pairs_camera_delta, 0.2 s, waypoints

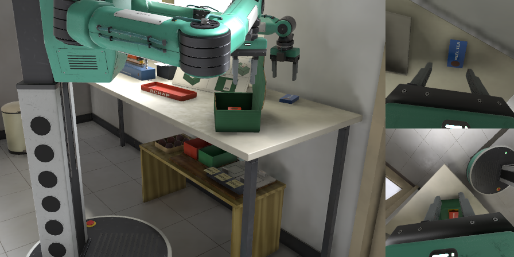R 150 -143 1160, -1 94 35, -100 1 -6, 40. L 385 -221 1662, 9 88 47, 80 22 -56, 77. Base. Camera 483, 0 -94 -35

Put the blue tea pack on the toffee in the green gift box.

R: position x=+0 y=+0 z=+0 | L: position x=+24 y=+16 z=+6 rotation rx=+2.0 ry=+0.7 rz=-1.9 | base forward=+0 left=+0 turn_left=+0.0
